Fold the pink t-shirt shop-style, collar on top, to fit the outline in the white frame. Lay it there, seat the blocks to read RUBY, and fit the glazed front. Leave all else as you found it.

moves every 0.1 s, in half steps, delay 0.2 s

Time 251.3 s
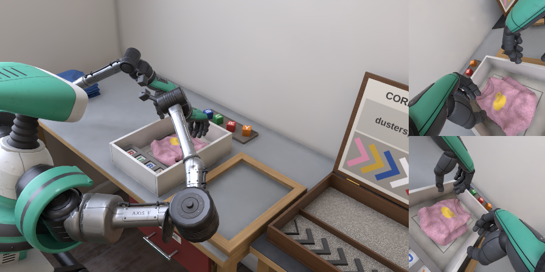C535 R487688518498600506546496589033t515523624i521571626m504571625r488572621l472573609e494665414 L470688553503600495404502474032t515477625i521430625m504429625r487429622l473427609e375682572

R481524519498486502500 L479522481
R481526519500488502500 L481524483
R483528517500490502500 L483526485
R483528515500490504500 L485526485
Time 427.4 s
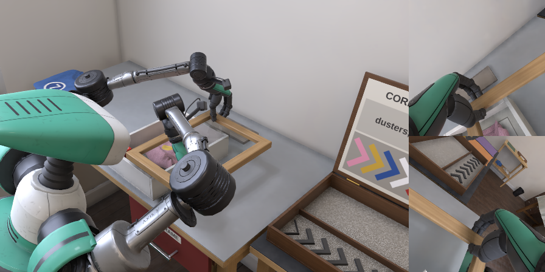C535 R495688465492600505569509428022t515529625i524566625m507567625r490543556l478542551e497630399 L511688554492600495430491429023t515473625i525436625m506436625r490457556l478458551e416659542

R483498511 L483496517
R479498513 L481498517
R479498515 L479496519
R477498515 L477498521
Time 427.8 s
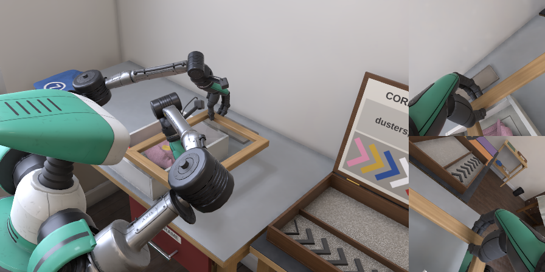C535 R493688467492600505569509428022t515529625i524566625m507567625r490543556l478542551e496630402 L509688556492600495430491429023t515473625i525436625m506436625r490457556l478458551e413659543

R477498517 L475498521
R473500519 L475498523
R473500519 L473496525
R471500520 L473496525
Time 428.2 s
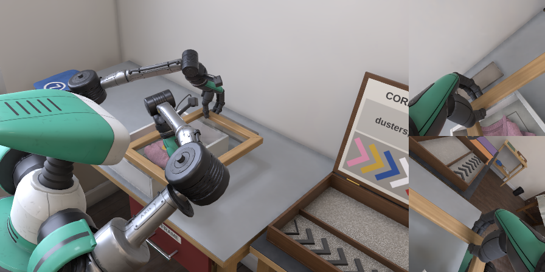C535 R488688471492600505569509428022t515529625i524566625m507567625r490543556l478542551e494630407 L504688560492600495430491429023t515473625i525436625m506436625r490457556l478458551e409660545

R471498520 L471498526
R471498522 L471498526t502467487i497516495m500513495
R471500522 L471498526
R471500522 L471498526
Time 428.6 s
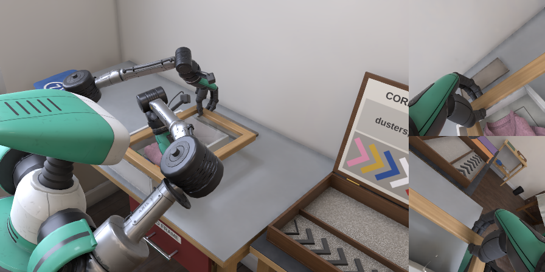C535 R483688476492600505569509428022t515529625i524566625m507567625r490543556l478542551e491630412 L499688565492600495430491429023t515473625i524436625m507436625r490457556l478458551e404662547

R471500522502500502500 L471498526
R471498522 L473496525
R473498519 L473496523
R473498519 L473498523e476498503
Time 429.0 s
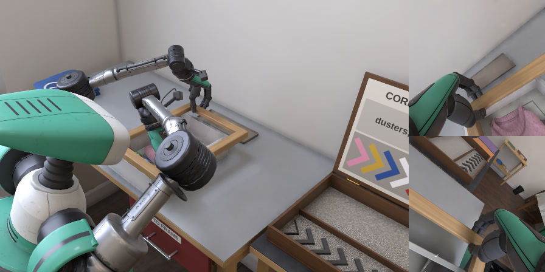C535 R478689481492600505569510428022t515529625i524566625m507567625r490543556l478542551e488631417 L494688569492600495430491429023t515473625i524436625m508436625r490457556l478458551e399663548

R475500517e491514524 L475498521
R475498517e495520524 L477496521e480498503
R479502515 L479500519
R481496515t500532487 L483494519
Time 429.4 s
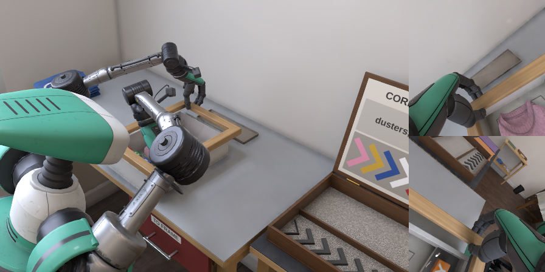C535 R473689485492600505569510428022t515529625i524566625m507567625r490543556l478542551e486634422 L489689573492600495430491429023t515473625i524436625m508436625r490457556l478458551e395664549

R481498511 L481496515
R482498509 L483496513
hold
R496498500
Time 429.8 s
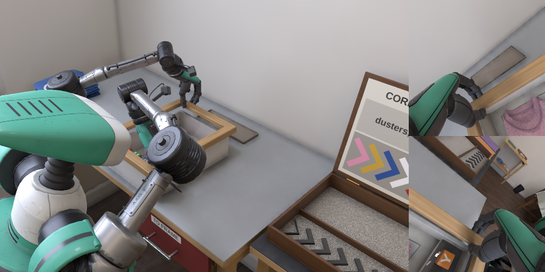C535 R469689488492600506569510428022t515529625i524566625m507567625r490543556l478542551e484634426 L485688576492600495430491429023t515473625i524436625m508436625r490457556l478458551e392663549

hold
hold
hold
L498498502
R500502498i499487496 L498500502
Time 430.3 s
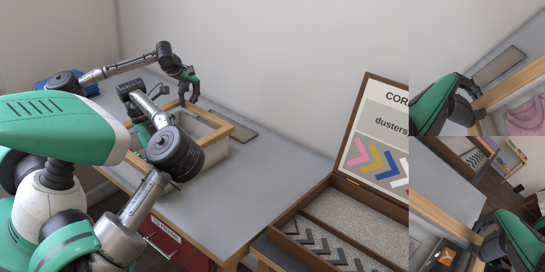C535 R469689488492600506569510428022t515529625i524566625m507567625r490543556l478542551e483634426 L485688577492600495430491429023t515473625i524436625m508436625r490457556l478458551e392663549

R500504500 L498504504
R498506500 L500504504
R498506502 L500506504
R498508502 L500506504
